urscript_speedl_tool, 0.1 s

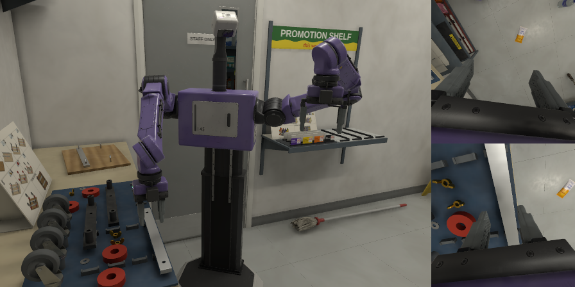R -183 464 798, 0 100 0, 93 0 36, 47. L 314 193 868, 0 100 0, 98 0 -22, 94. Base. Camera 550, 0 27 96, 100 -2 0

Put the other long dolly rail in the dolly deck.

speedl(in_tool([0.000, 0.000, 0.000, 0.00, 0.00, 0.00]), a=5) # right
rq_move(128) # right
speedl(in_tool([0.000, 0.000, 0.000, 0.00, 0.00, 0.00]), a=5) # left
rq_move(0) # left
set_base([0.000, 0.000, 0.00])
